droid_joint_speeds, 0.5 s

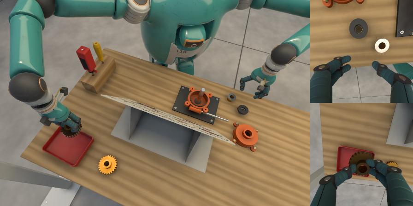R joints 81 107 -72 89 107 -81 -63, 418 -565 141, 1 0 -100, 42 91 1, 21, tips 0 -18 144, 12 18 146, -12 21 146. L joints 89 76 -74 125 -92 80 -65, 399 219 66, 0 1 -100, -71 -71 -1, 49, tips 0 34 145, 12 -32 147, -12 -33 146. Torso joints 445. Base. Camera 720 -341 727, -48 15 -87, 25 97 3

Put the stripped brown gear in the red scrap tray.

[0.00, -0.02, 0.00, -0.04, 0.00, 0.00, -0.02, 0.95, 0.000, 0.000, 0.000, 0.000, 0.000, 0.000, 0.000, 0.000, 0.000, 0.01, -0.02, 0.00, -0.02, 0.00, 0.01, 0.00, 0.60, 0.000, 0.000, 0.000, 0.000, 0.000, 0.000, 0.000, 0.000, 0.000, 0.000, 0.014, -0.017, 0.079]
